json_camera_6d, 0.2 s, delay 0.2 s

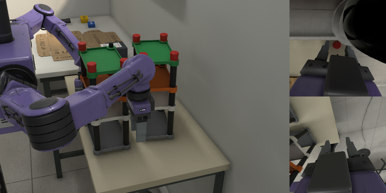R -20 109 1039, -1 87 49, 28 47 -84, 52. L -248 42 1486, 3 97 26, -99 6 -13, 52. Base. Camera 821, 1 -87 -49
{"right": {"position": [-0.020, 0.109, 1.039], "rotation": [0.961, -0.125, 0.248, 0.277, 0.470, -0.838], "gripper": 0.052}, "left": {"position": [-0.248, 0.042, 1.486], "rotation": [0.141, 0.251, -0.958, -0.990, 0.064, -0.129], "gripper": 0.052}, "base": [0.000, 0.000, 0.000]}

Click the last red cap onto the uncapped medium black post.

{"right": {"position": [-0.020, 0.109, 1.039], "rotation": [0.961, -0.125, 0.248, 0.277, 0.470, -0.838], "gripper": 0.052}, "left": {"position": [-0.248, 0.061, 1.498], "rotation": [0.141, 0.252, -0.957, -0.990, 0.065, -0.129], "gripper": 0.052}, "base": [0.000, 0.000, 0.000]}
